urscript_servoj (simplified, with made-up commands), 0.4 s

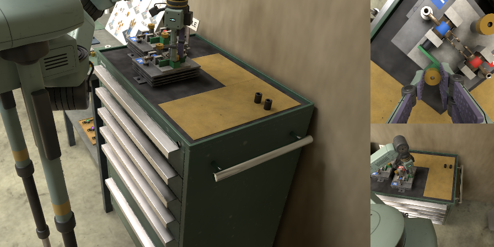R joints -57 107 57 114 58 111 168, 585 -29 100, -1 0 -100, 84 55 0, 23. Torso joints 618. Base. Camera -111 -817 545, 57 60 -56, 74 -67 5
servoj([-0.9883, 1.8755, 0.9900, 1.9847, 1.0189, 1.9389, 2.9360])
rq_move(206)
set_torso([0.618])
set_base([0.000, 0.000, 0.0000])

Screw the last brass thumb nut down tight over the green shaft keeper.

servoj([-0.9861, 1.8714, 0.9877, 1.9852, 1.0225, 1.9400, 2.9497])
rq_move(227)
set_base([0.000, 0.000, -0.0001])
